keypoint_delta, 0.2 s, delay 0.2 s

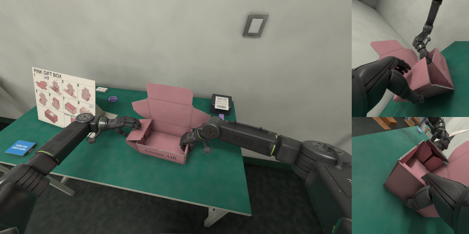R 54 579 349, 4 100 -2, -96 4 28, 6, tips 13 29 104, 18 47 105, 4 47 105, -10 49 102, -23 61 92. L -200 513 406, 66 75 6, -74 66 -7, 71, tips 13 2 105, 17 -81 105, 3 -81 105, -10 -81 102, -24 -82 89. Base. Camera 602, 0 71 70, 100 0 0

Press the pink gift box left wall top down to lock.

R500500500495501501506501498t501507498i500495499m500496498r500500500l500501500 L546488497466509496482529492t500500500i500500500m500500500r500500500l500501501 B500500500
